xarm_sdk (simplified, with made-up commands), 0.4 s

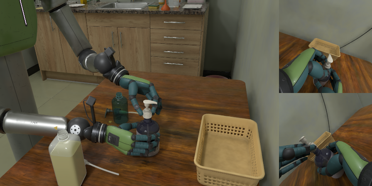R 627 79 828, 42 88 -21, 90 -43 0, 61, tips 17 7 124, 22 82 125, 4 83 125, -12 85 121, -27 81 109. L 619 78 904, 57 -56 -61, -72 -70 -3, 21, tips 15 -29 124, 21 -65 126, 4 -65 125, -13 -85 121, -26 -85 110. Camera 962 -449 1293, -51 73 -46, 83 56 -4
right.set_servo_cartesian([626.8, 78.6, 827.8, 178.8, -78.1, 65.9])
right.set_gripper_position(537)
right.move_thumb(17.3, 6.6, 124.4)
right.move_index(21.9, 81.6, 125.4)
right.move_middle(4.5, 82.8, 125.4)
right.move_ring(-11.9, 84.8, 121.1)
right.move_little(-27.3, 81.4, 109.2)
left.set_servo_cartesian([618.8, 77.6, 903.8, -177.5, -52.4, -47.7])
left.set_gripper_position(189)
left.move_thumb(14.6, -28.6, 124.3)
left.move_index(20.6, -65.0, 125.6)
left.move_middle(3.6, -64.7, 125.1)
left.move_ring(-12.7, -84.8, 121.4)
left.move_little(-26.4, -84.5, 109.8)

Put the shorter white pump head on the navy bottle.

right.set_servo_cartesian([626.1, 78.3, 824.0, 182.0, -77.9, 62.8])
right.set_gripper_position(407)
right.move_thumb(17.9, 44.7, 117.4)
right.move_index(20.8, 60.8, 122.3)
right.move_middle(4.2, 70.2, 123.2)
right.move_ring(-11.9, 80.1, 120.8)
right.move_little(-27.2, 79.5, 109.1)
left.set_servo_cartesian([619.6, 77.5, 893.3, -177.6, -52.4, -47.6])
left.set_gripper_position(57)
left.move_thumb(16.3, -50.7, 117.3)
left.move_index(20.0, -50.4, 120.8)
left.move_middle(3.9, -58.3, 123.0)
left.move_ring(-12.7, -84.9, 121.4)
left.move_little(-26.3, -84.5, 109.8)
